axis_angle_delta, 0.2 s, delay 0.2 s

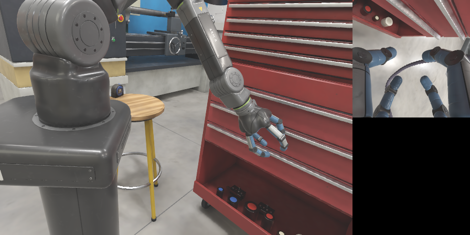R 135 -540 726, -11 -70 -71, -91 -22 36, 63, tips 0 -43 146, 35 0 146, 0 35 146, -35 0 146. Camera -409 -186 1035, 92 -7 -40, -4 -100 8

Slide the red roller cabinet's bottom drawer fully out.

position: 2.9 -1.3 -5.7; rotation: -0.27 -0.01 0.96 20.7; gripper: 6.3; thumb: 0.0 0.3 0.0; index: 0.5 0.0 0.1; middle: 0.0 0.4 0.1; ring: -0.4 0.0 0.1
